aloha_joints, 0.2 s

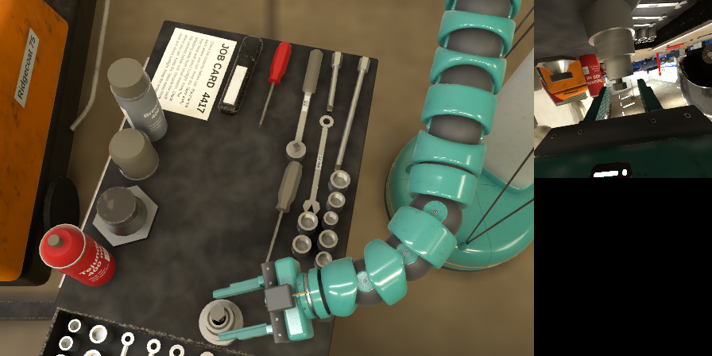R joints 21 27 -24 -2 -83 -20 -85, 938 -173 112, 78 -55 -30, 57 82 0, 50. Torso joints 719. Camera 954 -66 846, -27 -27 -92, -71 71 0
[0.373, 0.477, -0.426, -0.032, -1.451, -0.357, -1.485, 0.45, 0.719]

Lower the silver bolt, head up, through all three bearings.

[0.508, 0.491, -0.541, -0.037, -1.411, -0.388, -1.490, 0.82, 0.719]
